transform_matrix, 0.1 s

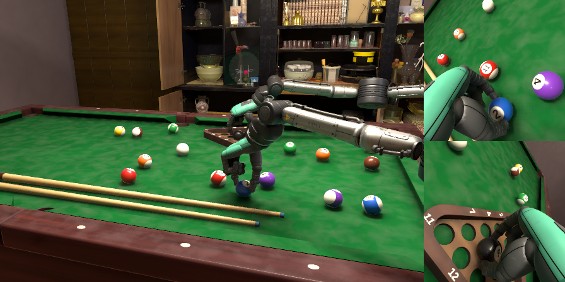R 861 -268 33, 16 -18 -97, 97 20 12, 24, tips 16 19 125, 15 71 125, 6 45 63, -10 43 56, -22 42 51. L 734 187 37, 0 1 -100, -88 48 1, 22, tips 15 -19 124, 16 -70 126, 6 -44 69, -10 -40 61, -21 -40 55. Base. Camera 547 988 396, 30 -91 -29, -95 -31 -2
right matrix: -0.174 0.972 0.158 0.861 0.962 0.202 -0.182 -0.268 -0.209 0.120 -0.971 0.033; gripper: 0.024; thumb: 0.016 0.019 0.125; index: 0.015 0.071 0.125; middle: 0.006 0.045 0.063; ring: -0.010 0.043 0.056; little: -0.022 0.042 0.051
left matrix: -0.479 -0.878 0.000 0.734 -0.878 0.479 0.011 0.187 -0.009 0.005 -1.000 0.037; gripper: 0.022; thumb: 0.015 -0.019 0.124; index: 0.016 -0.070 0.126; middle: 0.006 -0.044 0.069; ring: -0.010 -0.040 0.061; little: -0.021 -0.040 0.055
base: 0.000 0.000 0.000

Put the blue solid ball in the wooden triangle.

right matrix: -0.174 0.972 0.159 0.860 0.962 0.202 -0.182 -0.268 -0.209 0.121 -0.971 0.033; gripper: 0.025; index: 0.016 0.072 0.125; middle: 0.006 0.044 0.064; ring: -0.011 0.042 0.056; little: -0.021 0.041 0.051
left matrix: -0.494 -0.869 0.008 0.727 -0.869 0.495 0.010 0.178 -0.013 -0.002 -1.000 0.061; gripper: 0.008; thumb: 0.016 -0.034 0.121; index: 0.017 -0.055 0.122; middle: 0.006 -0.044 0.066; ring: -0.010 -0.040 0.058; little: -0.021 -0.040 0.053
